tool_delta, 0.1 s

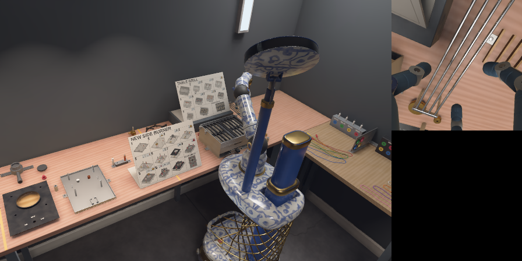R 432 1076 1922, 1 100 -1, 88 -1 47, 81, tips 0 -48 147, 42 24 147, -42 24 147. Base. Camera 1202, 5 57 82, 100 -8 0

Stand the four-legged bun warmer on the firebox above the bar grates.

R501501503500500500501t500498500i501500500m500500500 B500500500
